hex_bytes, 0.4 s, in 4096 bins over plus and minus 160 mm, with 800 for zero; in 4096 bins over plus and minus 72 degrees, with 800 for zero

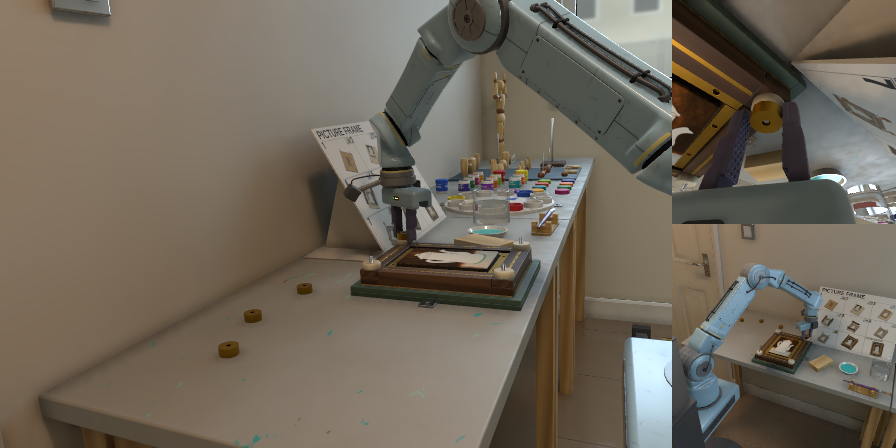R 105 241 1049, 0 100 0, -48 0 88, 31. Base. Camera 304, -1 20 98, 100 7 0

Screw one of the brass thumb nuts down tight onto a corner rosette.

8717DF7FA806800413910800800800
